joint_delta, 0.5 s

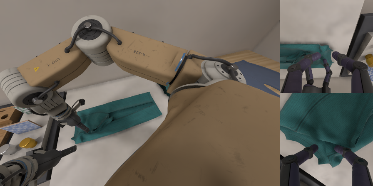R joints 105 -9 -113 74 -68 18 -16, 404 -34 33, 0 0 -100, -98 -17 0, 36, tips 0 -26 146, 0 26 147. L joints 114 7 -103 130 -68 -14 88, 332 50 95, 34 -23 -91, 56 83 0, 24, tips 0 21 146, 0 -20 146. Torso joints 432. Base. Head -54 49. Camera 73 -63 498, 38 -53 -76, -81 -58 0

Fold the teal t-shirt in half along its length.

R499476491457502516484501t500500500i500500500 L499501500499501500498501t500500500i500500500 B494491500
